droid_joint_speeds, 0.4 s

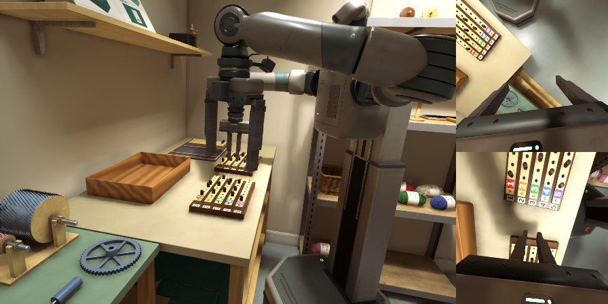R joints 89 35 -103 124 82 -78 22, 477 -126 887, 0 1 -100, -92 38 0, 25. L joints 98 62 -86 92 -86 101 -119, 603 459 1065, 0 -1 -100, -50 87 0, 128. Torso joints 713. Base. Camera 708 1022 1229, -17 -95 -26, -99 16 5

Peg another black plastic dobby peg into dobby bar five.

[0.02, 0.61, -0.04, 0.12, -0.03, 0.01, -0.49, 0.81, 0.00, 0.00, 0.00, 0.00, 0.00, 0.00, 0.00, 0.00, 0.000, 0.000, 0.000, 0.000]
